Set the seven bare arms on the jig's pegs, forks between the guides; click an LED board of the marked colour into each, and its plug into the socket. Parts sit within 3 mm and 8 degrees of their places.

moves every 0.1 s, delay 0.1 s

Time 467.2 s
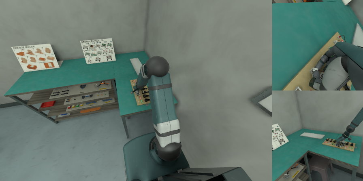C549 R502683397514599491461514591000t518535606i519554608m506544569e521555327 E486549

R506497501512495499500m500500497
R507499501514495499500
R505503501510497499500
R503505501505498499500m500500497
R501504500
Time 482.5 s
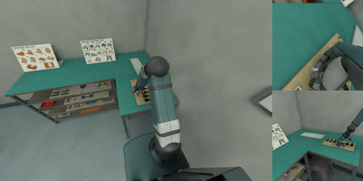C549 R502683397515599492460514591000t517534606i519555608m507544574e521555327 E486549

Rt501506498i501495497
Rm500500497
Ri501494497m500500497
Rm500500497
Rm500500497
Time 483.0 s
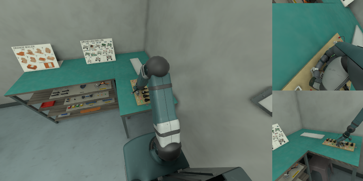C549 R502683397515599492460514591000t518536606i519555608m507544570e521555327 E486549

Rm500500497
hold
Rm500500497
R501498500502503502500
R503496500504507505500
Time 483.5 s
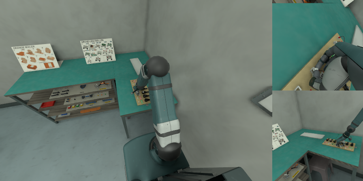C549 R502683397515599492460514591000t518536606i519555608m507544566e521555327 E486549

R506496499508514510500t500505498m500501498
R508499500511518514500
R506503500509515512500
R504505500505509507500
R502504500502504503500
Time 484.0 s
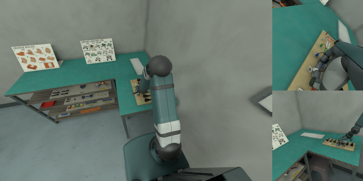C549 R503682397497600503482496598000t518536606i519554607m507545563e523554327 E486549

hold
hold
R500501500500497497500
R500501501499493494500
R500500501499492493500
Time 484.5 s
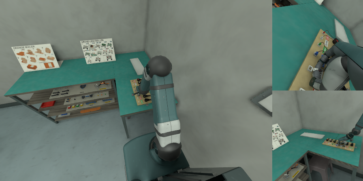C549 R504683397496600505483494598000t518536606i519554607m507545563e523554328 E486549

R500500501499492493500
R500500501500492494500
R500500501501491493500
R499500501502491493500
R499500501503490493500
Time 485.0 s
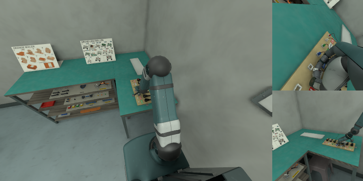C549 R504684398508599506466498594000t518536606i519554607m507545563e522554328 E486549

R498500501504489492500
R497500500504487491500
R496500500504488492500
R496500500503490494500
R497500499502494496500
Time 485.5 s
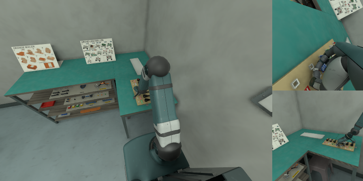C549 R503683398520597515447497585000t517536606i519554607m507545563e521555328 E486549

R498500499502496498500
R498500500
R498500500
R498500500
R498499499
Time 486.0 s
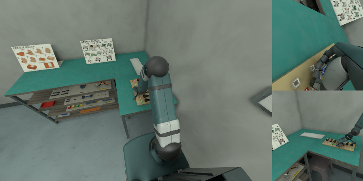C549 R503683398522596519443497582000t517536606i519554607m507545563e520555327 E486549

hold
R500499500499501501500
R501500500498504503500
R501499500497506504500
R501498500497508505500
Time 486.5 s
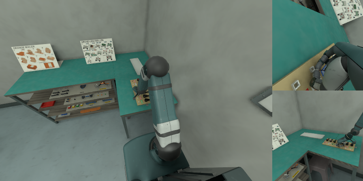C549 R502683398520597516446497584000t517536606i519554608m507545563e521554327 E486549

R502498499497509506500
R502498499497509506500
R501498499497509506500
R500498499497509506500
R501499499497509507500
